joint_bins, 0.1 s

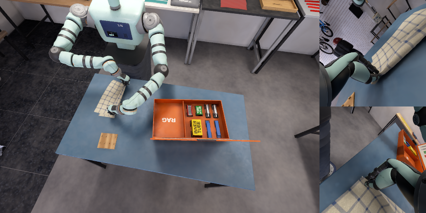R joints 85 28 -80 109 90 -69 31, 353 80 29, -1 -19 -98, 3 98 -19, 0, tips 13 27 105, 21 37 104, 6 41 107. L joints 68 34 -49 59 133 -79 -50, 586 68 28, -1 -23 -97, 4 97 -23, 0, tips 11 -29 105, 17 -39 105, 3 -38 105. Torso joints 213. Base. Camera 967 409 879, -49 -6 -87, -16 99 2

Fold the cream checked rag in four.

128 123 127 123 127 128 128 0 128 128 128 128 128 128 128 128 128 126 130 129 127 130 126 126 1 128 128 128 128 128 128 128 128 128 128 128 128 128
